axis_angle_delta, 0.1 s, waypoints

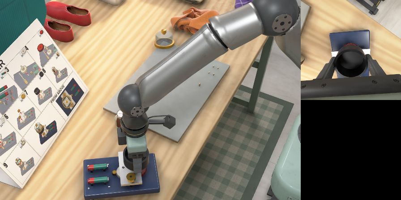R 479 343 99, 0 0 -100, -59 81 0, 69. Base. Camera 121 909 1027, 33 -60 -73, -87 -49 0

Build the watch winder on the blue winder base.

position: 0.0 0.0 -0.5; rotation: 0.11 0.52 -0.85 0.9; gripper: 5.9
base: 0.0 0.0 0.0
